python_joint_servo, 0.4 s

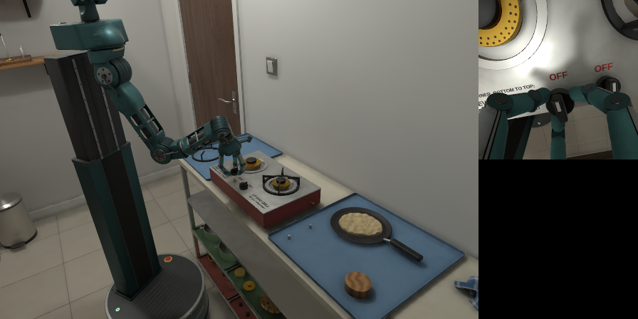R joints -18 19 102 45 -110 105, 443 197 130, 9 5 -99, 36 -93 -2, 27, tips 0 -20 151, 20 12 151, -20 12 151. Torso joints 771. Base. Camera 1087 -794 789, -47 76 -46, 87 50 -7
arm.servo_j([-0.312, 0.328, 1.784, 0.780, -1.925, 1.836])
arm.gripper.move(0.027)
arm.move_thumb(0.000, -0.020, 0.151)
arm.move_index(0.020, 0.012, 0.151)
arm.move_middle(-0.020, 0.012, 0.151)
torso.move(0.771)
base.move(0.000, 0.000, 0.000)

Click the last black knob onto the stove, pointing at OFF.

arm.servo_j([-0.303, 0.364, 1.723, 0.756, -1.916, 1.943])
arm.gripper.move(0.012)
arm.move_thumb(0.000, 0.013, 0.129)
arm.move_index(-0.020, -0.011, 0.118)
arm.move_middle(0.021, -0.012, 0.117)
